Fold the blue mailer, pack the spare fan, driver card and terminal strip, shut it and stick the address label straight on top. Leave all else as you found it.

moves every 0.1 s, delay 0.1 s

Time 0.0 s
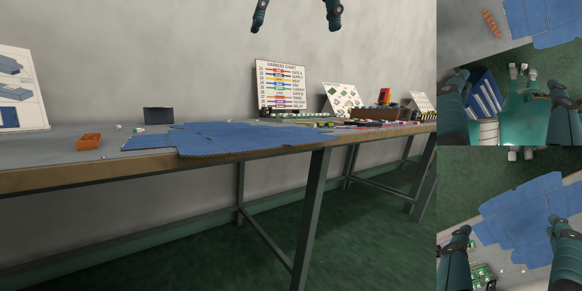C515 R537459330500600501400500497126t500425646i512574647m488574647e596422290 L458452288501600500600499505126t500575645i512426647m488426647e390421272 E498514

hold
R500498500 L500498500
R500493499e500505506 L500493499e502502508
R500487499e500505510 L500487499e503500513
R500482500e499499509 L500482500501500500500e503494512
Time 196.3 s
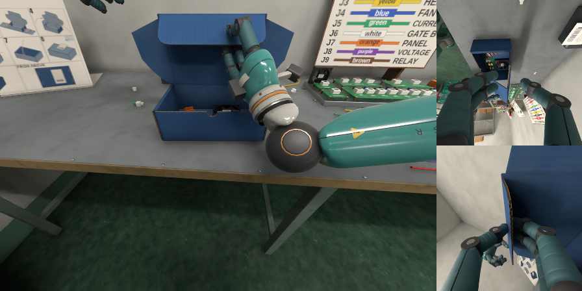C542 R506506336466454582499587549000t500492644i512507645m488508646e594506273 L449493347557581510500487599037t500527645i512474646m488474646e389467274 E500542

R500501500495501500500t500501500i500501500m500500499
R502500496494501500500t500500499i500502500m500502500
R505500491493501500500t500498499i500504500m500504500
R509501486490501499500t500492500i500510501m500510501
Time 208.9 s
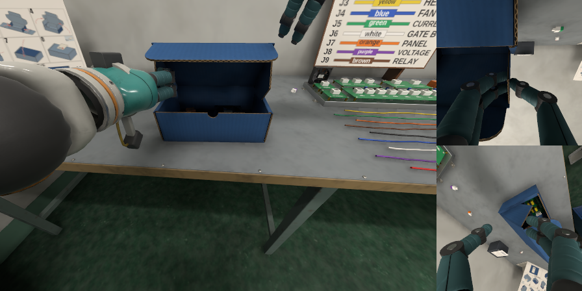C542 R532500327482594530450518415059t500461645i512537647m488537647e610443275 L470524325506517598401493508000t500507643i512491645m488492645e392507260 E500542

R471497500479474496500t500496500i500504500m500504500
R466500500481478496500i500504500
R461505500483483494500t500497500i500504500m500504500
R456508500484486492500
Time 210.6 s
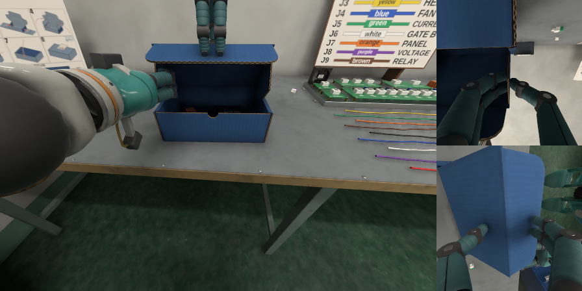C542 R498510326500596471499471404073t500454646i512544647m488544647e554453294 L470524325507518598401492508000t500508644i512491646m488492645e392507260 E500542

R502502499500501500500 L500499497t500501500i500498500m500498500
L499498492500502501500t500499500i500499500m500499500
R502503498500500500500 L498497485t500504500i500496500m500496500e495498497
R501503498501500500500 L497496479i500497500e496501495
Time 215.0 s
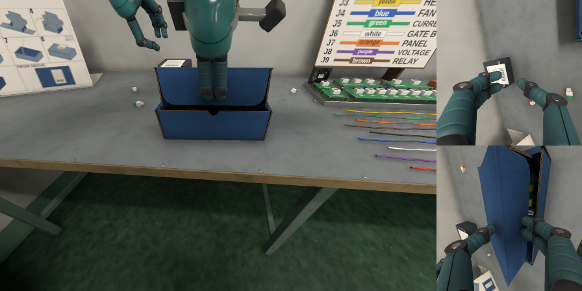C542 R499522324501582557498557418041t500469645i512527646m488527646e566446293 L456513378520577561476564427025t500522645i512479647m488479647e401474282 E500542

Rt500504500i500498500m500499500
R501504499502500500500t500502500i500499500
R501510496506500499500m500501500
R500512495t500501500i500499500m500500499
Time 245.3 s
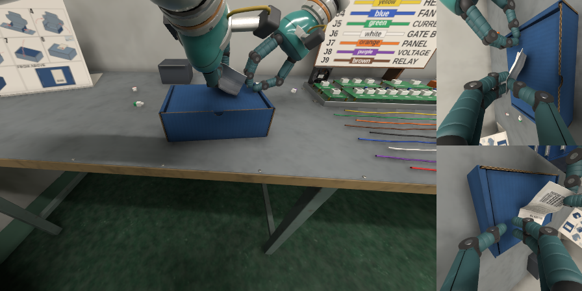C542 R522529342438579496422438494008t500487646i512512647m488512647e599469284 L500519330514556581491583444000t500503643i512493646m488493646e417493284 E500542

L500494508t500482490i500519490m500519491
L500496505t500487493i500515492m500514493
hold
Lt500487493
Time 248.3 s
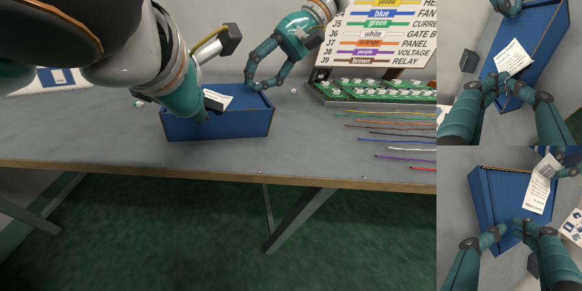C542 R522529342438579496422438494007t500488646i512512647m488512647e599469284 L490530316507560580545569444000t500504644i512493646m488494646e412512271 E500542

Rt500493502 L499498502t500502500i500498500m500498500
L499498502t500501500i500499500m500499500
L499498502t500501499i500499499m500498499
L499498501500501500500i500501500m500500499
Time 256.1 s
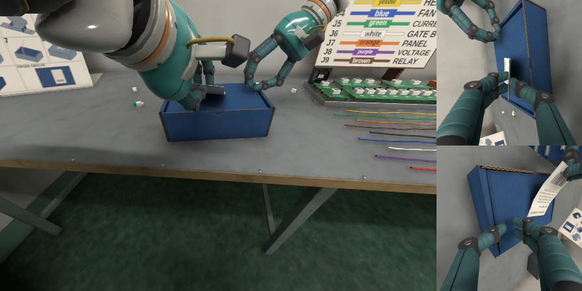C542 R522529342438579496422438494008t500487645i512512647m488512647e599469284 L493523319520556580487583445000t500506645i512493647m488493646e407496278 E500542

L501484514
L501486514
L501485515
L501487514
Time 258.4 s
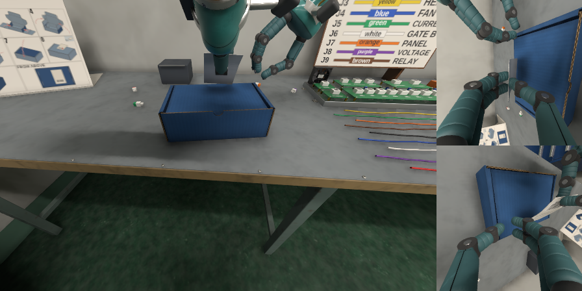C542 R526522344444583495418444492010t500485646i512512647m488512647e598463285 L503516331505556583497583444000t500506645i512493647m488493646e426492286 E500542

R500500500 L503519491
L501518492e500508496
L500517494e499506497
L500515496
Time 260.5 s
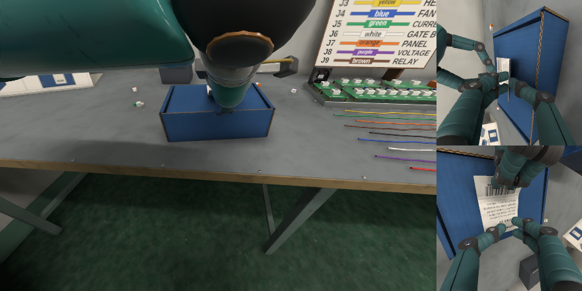C542 R502526345450587495414450492009t500486645i512512647m488512647e580463292 L504530326502556583499583444000t500506645i512493647m488493646e429500283 E500542

R498511499
R501509500
R501507500
R501505500
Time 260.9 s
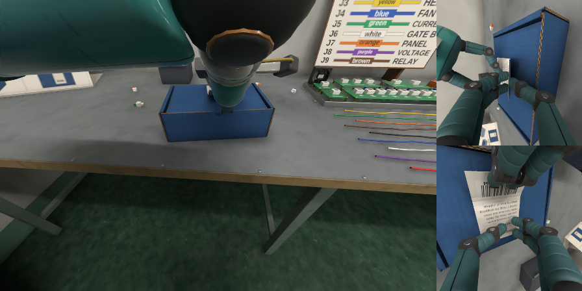C542 R501530345450586495414450492007t500488645i512512647m488512647e578465292 L504529326502556583499583444000t500506645i512493647m488493646e429500283 E500542

L500501500
Rt500497502
R500503500
Rt500496503
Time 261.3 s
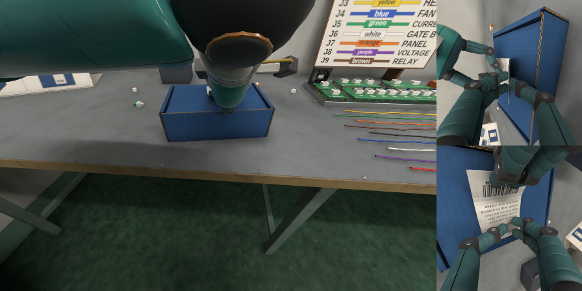C542 R501530345450586495414450492005t500490644i512512647m488512647e578466292 L504530326502556583499583444000t500506645i512493647m488494646e429500283 E500542

Rt500495503
Rt500494503
hold
Rt500493503
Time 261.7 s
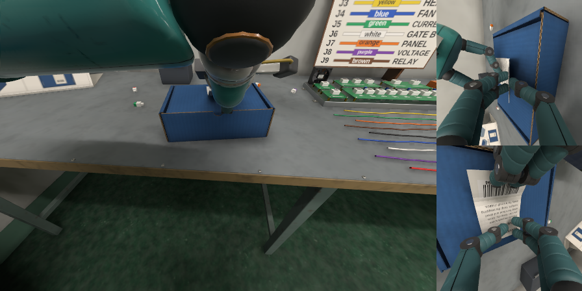C542 R501530345450586495414450492005t500490645i512512647m488512647e578466292 L504530326502556583499583444000t500506645i512493647m488494646e429500283 E500542

Rt500492503
hold
Rt500491503
L499500500500501500500
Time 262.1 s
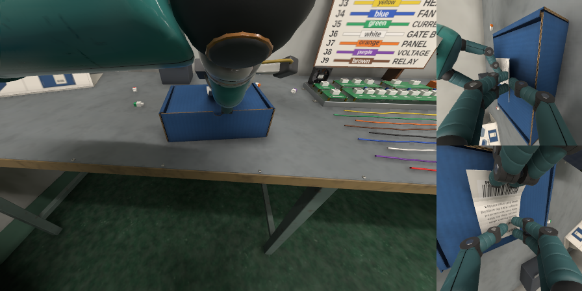C542 R501530345450586495414450492006t500489645i512512647m488512647e578466292 L504530326502556583499583444000t500506645i512493647m488494646e429500283 E500542

Rt500491503 L499500500500502500500
Rt500490503 Lt500494497i500507497m500505498
L499499501t500498499i500503499m500502499
L499498502t500501500i500499500m500499500
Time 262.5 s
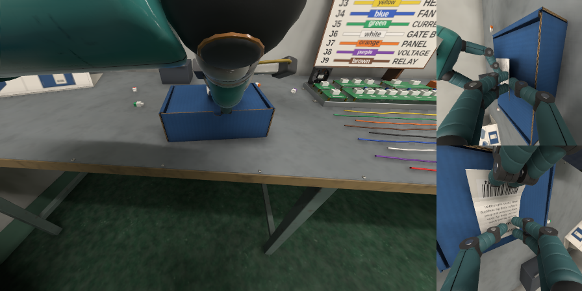C542 R501530345450586495414450492006t500488645i512512647m488512647e578466292 L504530326504556583498583444000t500506645i512492647m488494646e428500283 E500542

Rt500490503 L499497502t500502500i500498500m500497500
L499497502t500500499i500499500m500499500
L500497502t500501500i500499500m500498500
Rt500490503 L500497502t500504500i500496500m500496500
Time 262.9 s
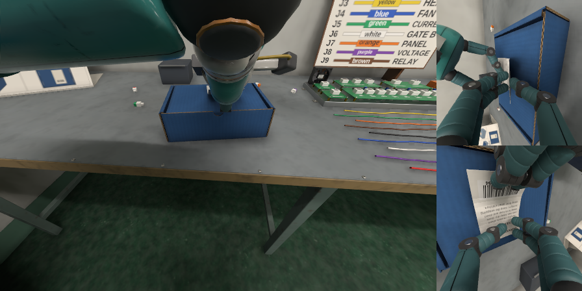C542 R501530345450586495414450492007t500487645i512512647m488512647e578466292 L504528326503556583498583444000t500508645i512491647m488492646e428500283 E500542

L500497502t500513501i500491500m500491501
L500497502t500514501m500491501
Lt500513500
L500500501t500508499
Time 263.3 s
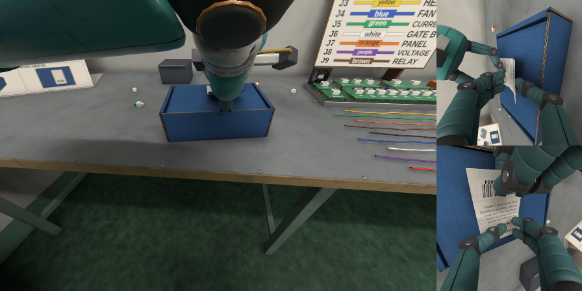C542 R501530345450586495414450492008t500487645i512512647m488512647e578466292 L504527327503556583498583444018t500519646i512484647m488484647e428499284 E500542

Lt500505499
Lt500502500
Rt500490503 Lt500499500
hold
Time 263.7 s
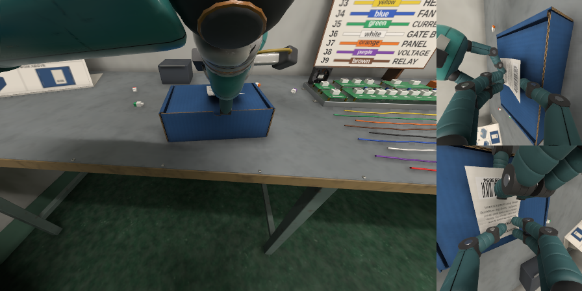C542 R501530345450586495414450492008t500487645i512512647m488512647e578466292 L504527327503556583498583444026t500525645i512482647m488482647e428499284 E500542

Lt500496500
Lt500496500
Lt500496501
Rt500490503 Lt500497501
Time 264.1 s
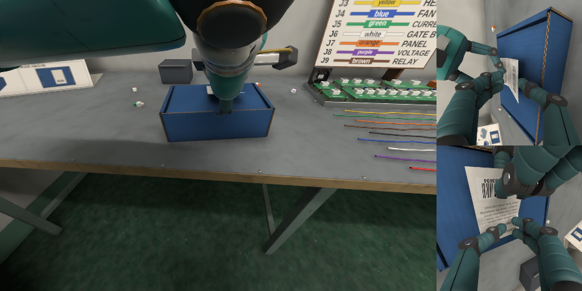C542 R501529345450586495414450492008t500487645i512512647m488512647e578466292 L504527327503556583498583444022t500521645i512482647m488482647e428499284 E500542

hold
Lt500498500
hold
L501500502
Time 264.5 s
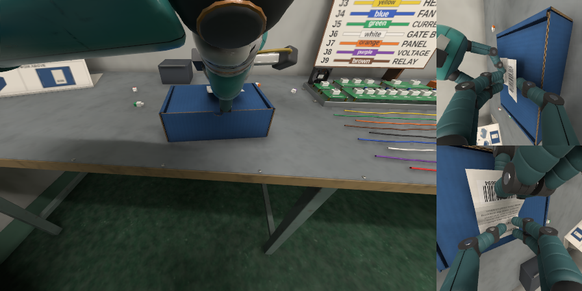C542 R501529345450586495414450492008t500487645i512512647m488512647e578466292 L504527327503556583498583444020t500519646i512482647m488482647e428499284 E500542

hold
hold
L500501500
Lt500501500
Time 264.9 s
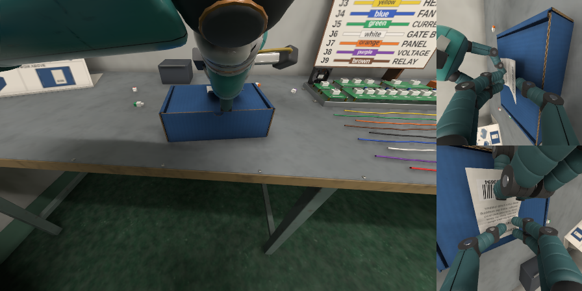C542 R501529345450586495414449492008t500487645i512512647m488512647e578466292 L504527327503556583498583444019t500518646i512482647m488482647e428499284 E500542

hold
L500500498499501500500i500499500m500499500
Rt500491503 L500500493498503500500
L500499488497505500500t500502500i500498500m500498500
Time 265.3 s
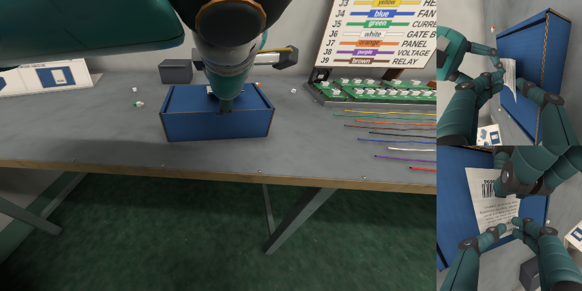C542 R501529345450586495414449492008t500487645i512512647m488512647e578466292 L504527326504556582497583444021t500519646i512482647m488482647e427499284 E500542

L500498486495507500500
Rt500491502 L498498486493509501500e487492501
L496497486492511502500
Rt500492502 L494496485492512502500
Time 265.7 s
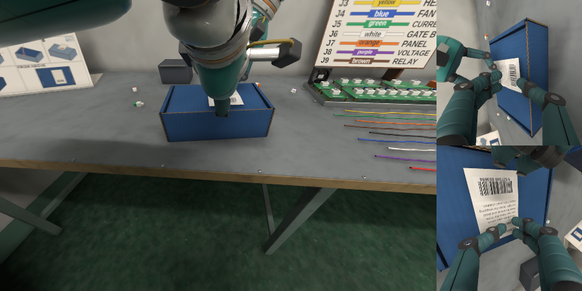C542 R501529345450586495414449492008t500487645i512512647m488512647e578466292 L504527320513563577490578438024t500521646i512480647m488480647e423498283 E500542

L492496486492512502500
Rt500492503 L494498490494509502500
L497499495497504501500
L500500499499501500500
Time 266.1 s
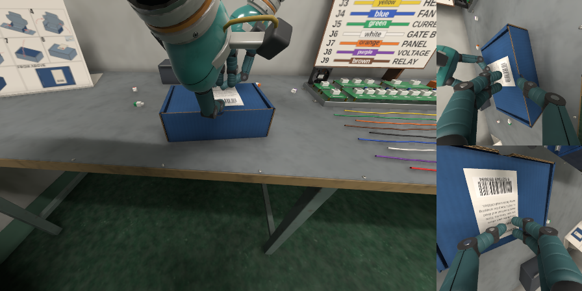C542 R501530345450586495414450492008t500487645i512512647m488512647e578466292 L502525314522570568478571433024t500521646i512480647m488480647e415494283 E500542

hold
hold
hold
Rt500492504
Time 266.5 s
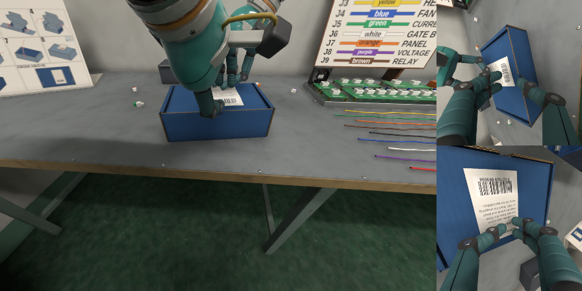C542 R501530345450586495414450492008t500487645i512512647m488512647e578466292 L502525314522571567478571433024t500521646i512480647m488480647e415493283 E500542

hold
hold
Rt500492503
hold
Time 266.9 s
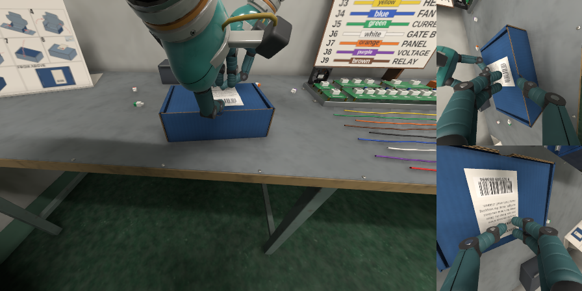C542 R501529345450586495414450492007t500487646i512512647m488512647e578466292 L502525314522571567478571433024t500521646i512480647m488480647e415493283 E500542

R500505499500500496500 L492498499498505503500t500501500i500499500m500499500
R498506499501500490500 L478493495494514508500
R496506499502500485500 L467489491491520512500i500498500m500498500
R496507499502500484500 L464489490490522513500
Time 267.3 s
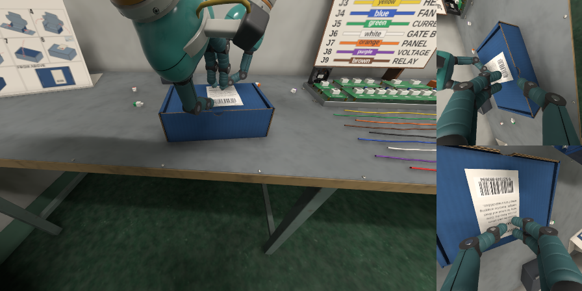C542 R500530345458591497410458491007t500488645i512512647m488512647e576464293 L496523312525576560464565433025t500522646i512479647m488480647e409489282 E500542

R496507499502500484500 L463489491490523513500t500502500i500498500m500498500e461459487
R496508499502500484500e471488503 L462489494490523513500e464459484
R496508499502500484500 L460489497490522513500t500503500i500498500m500498500
R496508499502500484500 L458489500490522513500
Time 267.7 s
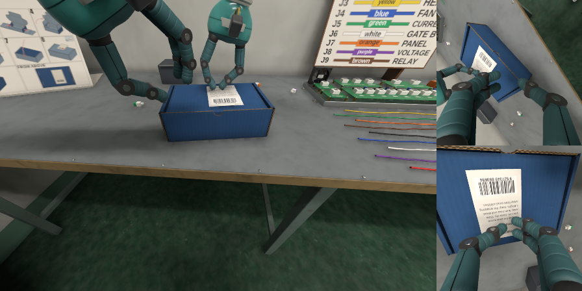C542 R499530345480598501402480490007t500487645i512512647m488512647e565457294 L480518308526588539432546443029t500524646i512477647m488478647e392473276 E500542

R498508499502500487500 L457490501490522513500t500503500i500497500m500497500
Rt500493502 L457489501491522513500
R501503500 L457489501491523514500t500502500i500497500m500497500
R501496500 L457490502490523514500
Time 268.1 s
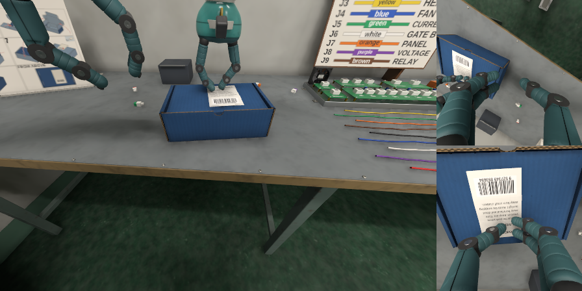C542 R499531345494600504401495490009t500486645i512512647m488512647e556455294 L461514307518596519410524465035t500526646i512475647m488475647e382461268 E500542

R501492492t500494502 L457490502490522514500t500502500i500498500m500497500
R501495477t500501500 L457490501490522513500
R501503474t500505499e514489499 L467492499493518510500
R501512485t500506498 L484497499496509506500
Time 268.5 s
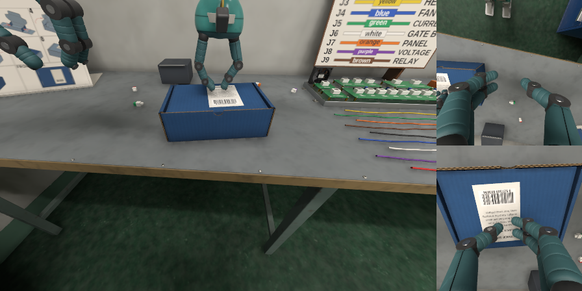C542 R499529338494600503401494490013t500482647i512512647m488512647e559452294 L442509307503600502400503494039t500528646i512473647m488472647e379455264 E500542

R500513496
hold
R499503500499500500500
R498495500t500500501
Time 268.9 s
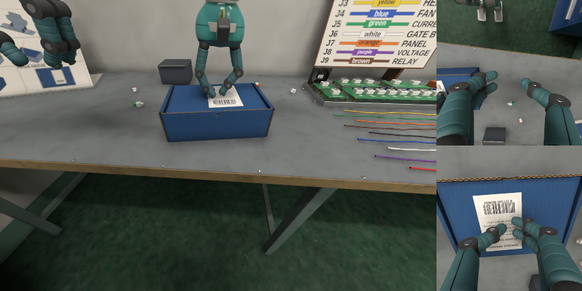C542 R499531336494600504401495490008t500487645i512512647m488512647e561451294 L440509307500600500400500499039t500529646i512473647m488472647e379454264 E500542

R499492491
R502494477
R503503474
R501512486
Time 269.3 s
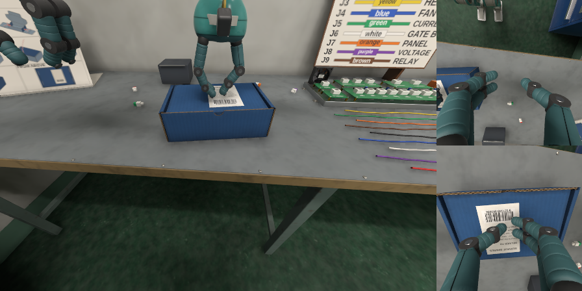C542 R499529330494600503401495490008t500487646i512512647m488512647e564449293 L440509307500600500400500499039t500529646i512473647m488472647e379454264 E500542

R500513496
hold
R500507500
hold
Rt500498501
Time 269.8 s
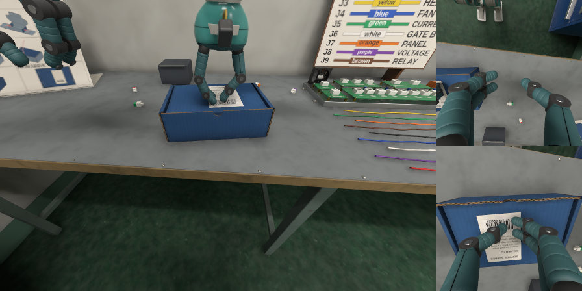C542 R500532328495600503401495491007t500488645i512512647m488512647e565449294 L440509307500600500400500499039t500529646i512473647m488472647e379454264 E500542

hold
Rt500497501
hold
Rt500497502i500501500
hold
Rt500497502 L499500502
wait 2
Rt500496503 L500500500
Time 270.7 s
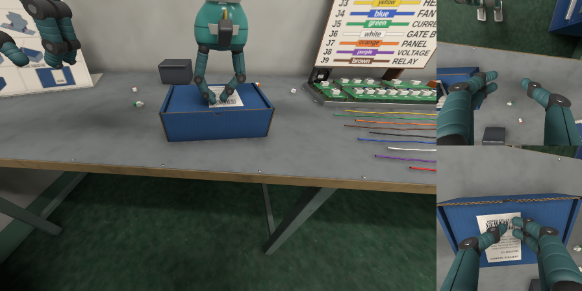C542 R500532328495600503401495491007t500488645i512512647m488512647e565449294 L440509307500600500400500499039t500529646i512473647m488472647e379455264 E500542

R499505499
R499499500e499496499
R502493499t500496502
R516493496
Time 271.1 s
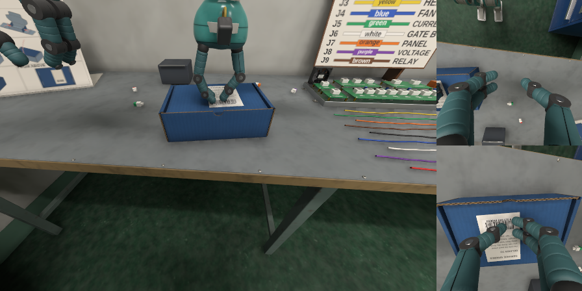C542 R500531328495600503401495490009t500486647i512512647m488512647e565448293 L440509307500600500400500499039t500529646i512473647m488472647e379454264 E500542

R527498494t500501499
R522508496
R508513499t500502498
R500510500
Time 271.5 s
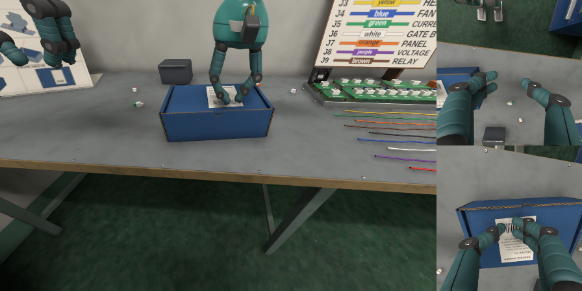C542 R508531326494600503401494490009t500486646i512512647m488512647e572447292 L440509307500600500400500499039t500529646i512473647m488472647e379454264 E500542

hold
R499499500t500501501
R499492502t500501501
R498491512e495496501
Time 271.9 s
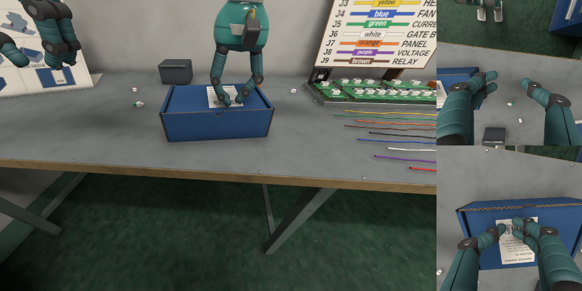C542 R508531326495600503401495490009t500487645i512512647m488512647e573447292 L440509307500600500400500499039t500529646i512473647m488472647e379455264 E500542

R498497520
R498508514
R499512506
R500510501
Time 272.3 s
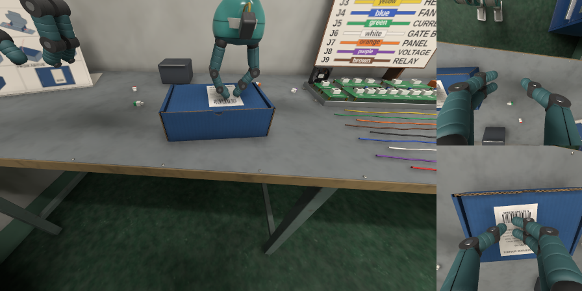C542 R507531332494600503401495490008t500487646i512512647m488512647e570448293 L440509307500600500400500499039t500529646i512473647m488472647e379454264 E500542

R500506500t500499500
R500499500
R499492502t500498501
R499491511t500498501
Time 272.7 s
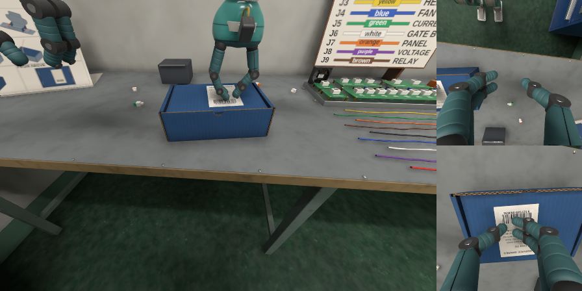C542 R507531332495600503401495490008t500488645i512512647m488512647e570448293 L440509307500600500400500499039t500529646i512473647m488472647e379454264 E500542

R499497518t500499500
R499508514
R499513506
R500510501
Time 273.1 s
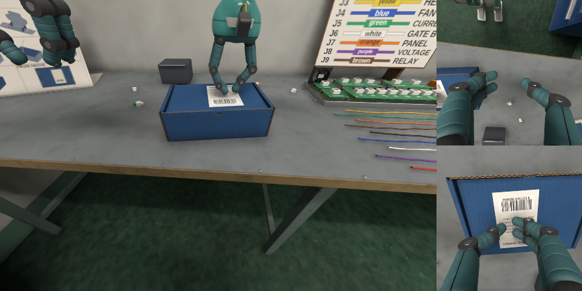C542 R507531338494600503401495490009t500487645i512512647m488512647e567450294 L440509307500600500400500499039t500529646i512473647m488472647e379454264 E500542

R500505499t500500501
R500498499e499495499
R499492501i500499500
R498491512t500499501
